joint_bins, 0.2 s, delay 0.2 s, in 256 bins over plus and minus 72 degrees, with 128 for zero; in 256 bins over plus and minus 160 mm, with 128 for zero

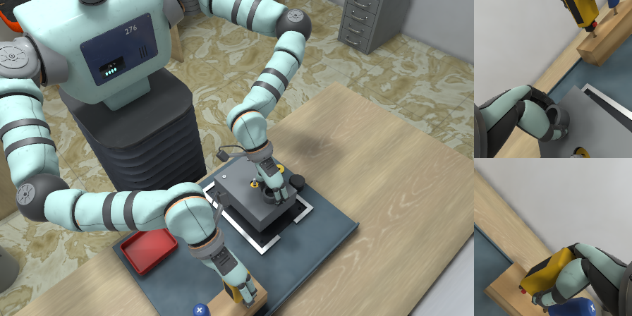R joints 71 34 -47 71 65 -86 69, 670 -141 189, 1 -1 -100, 100 0 1, 61, tips 13 3 104, 18 76 105, 3 76 105. L joints 80 43 -82 99 67 -82 108, 544 78 122, -2 0 -100, -100 1 2, 32, tips 13 -17 104, 17 -62 105, 3 -62 105. Torso joints 251. Base. Camera 864 -262 877, -49 37 -79, 66 75 -5

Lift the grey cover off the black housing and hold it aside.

128 128 128 129 128 127 129 193 128 128 129 128 128 128 128 128 128 132 130 130 131 134 124 128 54 128 128 128 128 128 128 128 128 128 128 128 128 128
